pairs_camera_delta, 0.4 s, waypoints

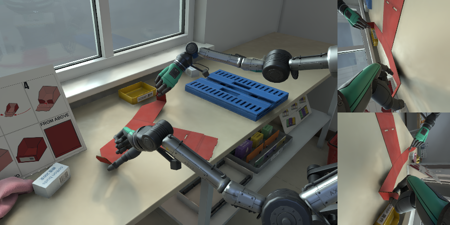R -37 -79 1210, -55 52 65, -35 56 -75, 0, tips 16 41 122, 17 53 123, 7 44 65, -10 41 58, -21 41 52. L -158 138 862, -76 57 29, -7 38 -92, 52, tips 15 -1 124, 15 -93 125, 6 -43 74, -10 -40 66, -22 -39 59. Base. Camera 1410, 0 -86 -51

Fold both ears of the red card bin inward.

R: position x=+1 y=-1 z=+0 thumb thumb_x=+3 thumb_y=+21 thumb_z=-9 index index_x=+4 index_y=-21 index_z=-10 middle middle_x=+0 middle_y=+1 middle_z=-2 ring ring_x=-1 ring_y=+1 ring_z=-1 little little_x=+0 little_y=+0 little_z=+0 | L: position x=-14 y=+2 z=+4 rotation rx=-0.1 ry=-0.2 rz=+0.0 grip=+11 thumb thumb_x=+0 thumb_y=+8 thumb_z=+0 index index_x=+0 index_y=-7 index_z=+0 middle middle_x=+0 middle_y=+0 middle_z=+0 ring ring_x=+0 ring_y=-1 ring_z=-2 little little_x=+1 little_y=+0 little_z=+0 | base forward=+0 left=-1 turn_left=+0.0
